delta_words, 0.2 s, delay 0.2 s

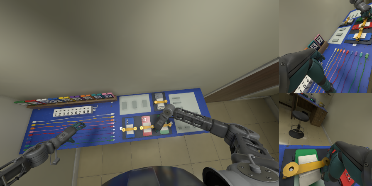R 157 839 27, 0 100 -1, -58 -1 -82, 14, tips 13 27 107, 18 66 107, 6 45 62, -10 43 56. L -423 708 -27, 0 100 0, -44 0 -90, 96, tips 15 12 123, 21 -106 124, 4 -106 125, -13 -107 122. Base. Head -9 69. Camera 864, 0 93 36, 100 0 0

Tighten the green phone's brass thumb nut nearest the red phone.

R right 1 down 1 near 1 tipaway 0 open 9t503494500i499506500m500499509r500498507 L right 0 B500500500 E499500
